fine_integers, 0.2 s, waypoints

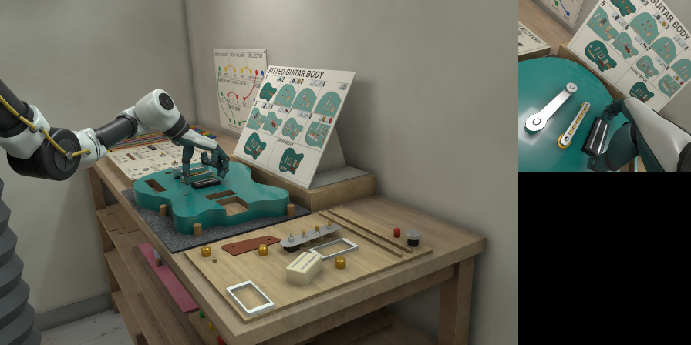R 603 -248 915, 0 -2 -100, 77 -64 1, 75, tips 15 1 125, 24 90 126, 6 91 126, -10 41 57, -22 41 52. Base. Camera -400 -835 1272, 88 38 -30, 38 -92 -7
60262,-24793,91478,28250,13330,-127,7530,1506,50,12453,2373,9042,12564,635,9119,12558,-1024,4148,5673,-2196,4123,5152,0,0,0

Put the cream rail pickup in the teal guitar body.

60324,-24754,91905,28267,13338,-166,7468,1508,195,12453,2369,9063,12562,633,9254,12558,-1027,4055,6036,-2096,3923,5652,-4,2,0
